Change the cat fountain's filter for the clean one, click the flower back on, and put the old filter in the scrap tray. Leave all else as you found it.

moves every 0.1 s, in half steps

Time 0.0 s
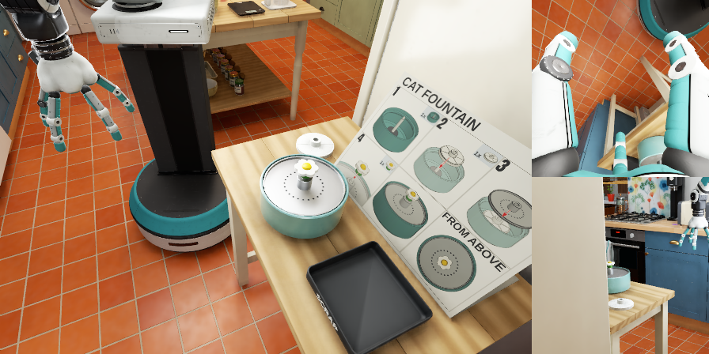C545 R405596388500600500600500505158t500410647i585472647m553573647r447573647l415472647e405464463

R498498502
B502498502
B506494508
B512489517
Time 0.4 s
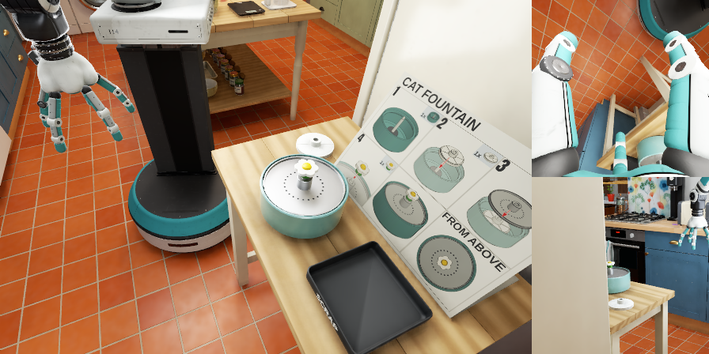C545 R406596387500600500600500507158t500410647i585472647m553573647r447573647l415472647e404464462

B519484526
B526478534
B532473541
B537469548
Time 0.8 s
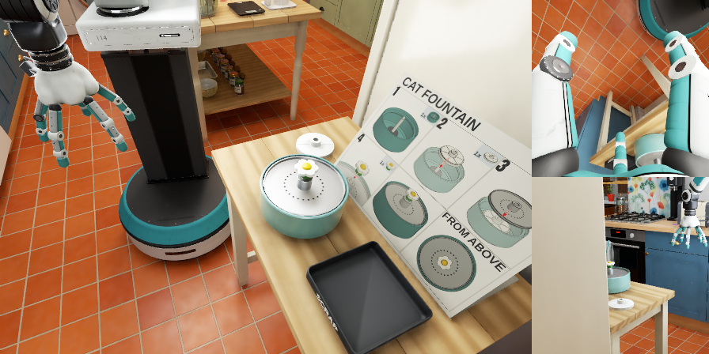C545 R410596377500600500599500515158t500410647i585472647m553573647r447573647l415472647e401464452

B541465554
B545462560
B549460565
B553458568
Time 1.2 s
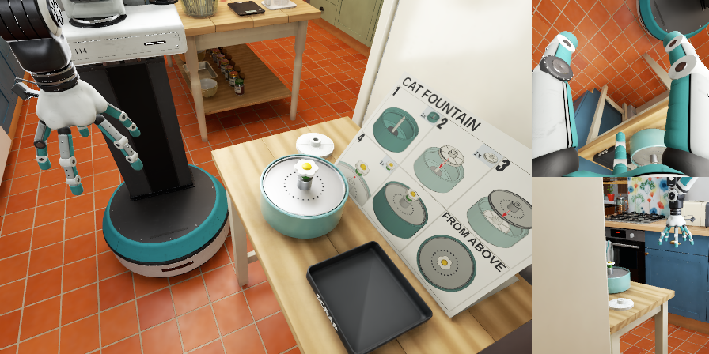C545 R420596360500600500595500532158t500410647i585472647m553573647r447573647l415472647e399464432

B555456571
B556455573
B556455573
B555455572
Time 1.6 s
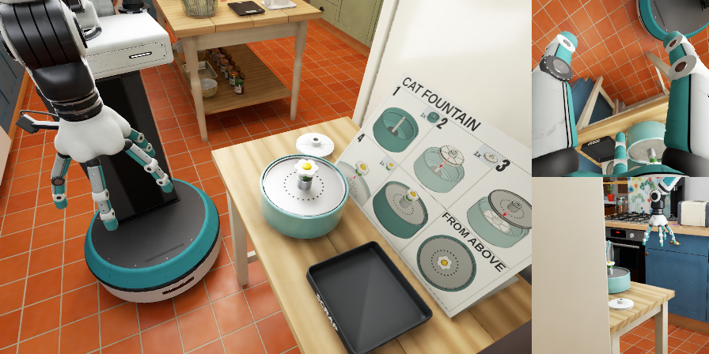C545 R439596340500600500584500554158t500410647i585472647m553573647r447573647l415472647e400464408

B554456570
B552458568
B549461564
B545463559
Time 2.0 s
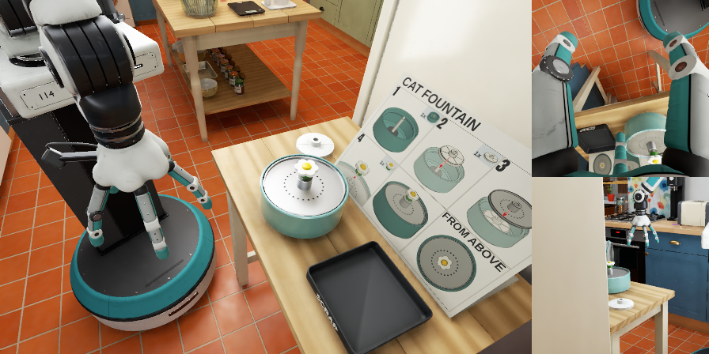C545 R457596327500600500572500570158t500410647i585472647m553573647r447573647l415472647e407464385

B541466554
B536470548
B530474540
B524479532
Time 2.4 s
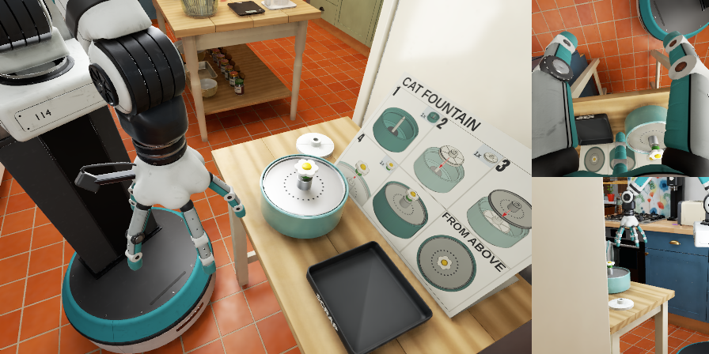C545 R471596320500600500562500579158t500410647i585472647m553573647r447573647l415472647e414464371

B518484525
B512489516
B505495508
hold
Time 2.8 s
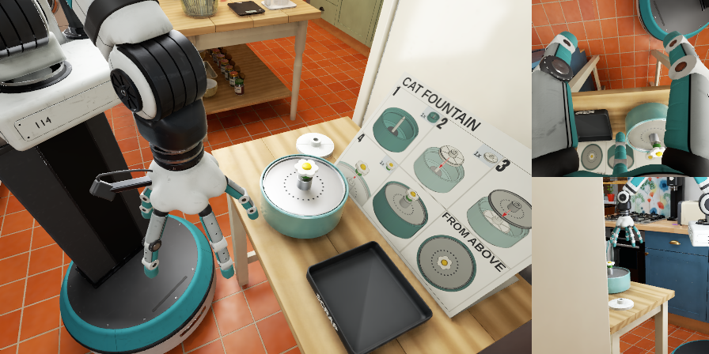C545 R476596319500600500558500581158t500410647i585472647m553573647r447573647l415472647e417464366

hold
hold
hold
hold
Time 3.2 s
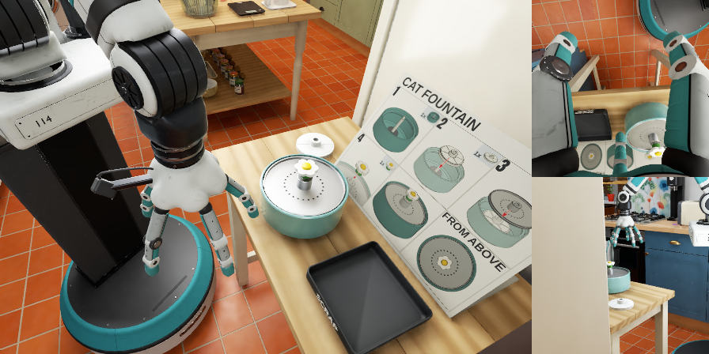C545 R476596319500600500558500581158t500410647i585472647m553573647r447573647l415472647e417464366

hold
hold
R515500517t500503500i497501500m498498500r502498500l503501500
R533502534t500506500i494502500m496495500r504495500l506502500
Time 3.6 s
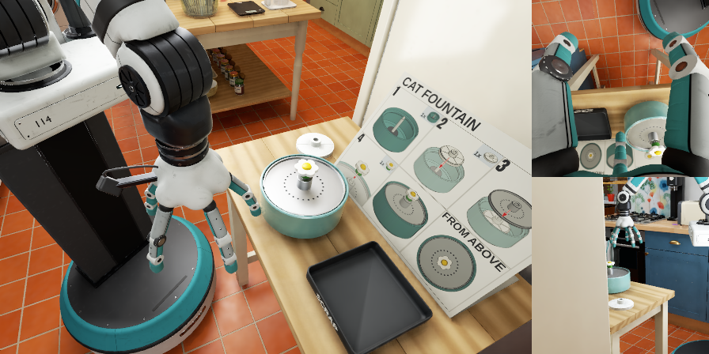C545 R478596321500600500559500581158t500412647i583473647m552571647r448571647l417473647e417464366

R545504547t500509500i492503500m495493500r505493500l508503500
R552504550t500510500i491503500m494492500r506492500l509503500
R556502554t500509500i490503500m494492500r506492500l510503500
R556502556t500507500i490503500m494491500r506491500l510503500
